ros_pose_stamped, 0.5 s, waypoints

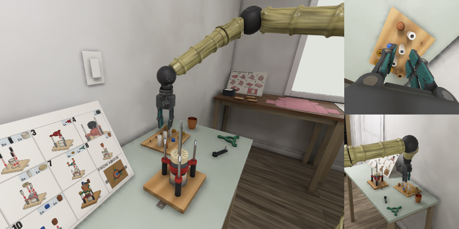R 801 -463 107, 0 0 -100, 97 -23 1, 33. Base. Camera 769 244 423, 0 -94 -35, -100 -1 3
pose: {position: {x: 0.8012, y: -0.4635, z: 0.1072}, orientation: {x: 0.785, y: 0.619, z: 0.001, w: 0.002}}
gripper: {position: 0.0334}
base: {forward: 0.0000, left: 0.0000, turn_left: 0.000}

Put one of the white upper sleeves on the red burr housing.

pose: {position: {x: 0.8021, y: -0.4620, z: 0.0694}, orientation: {x: 0.785, y: 0.619, z: 0.001, w: 0.002}}
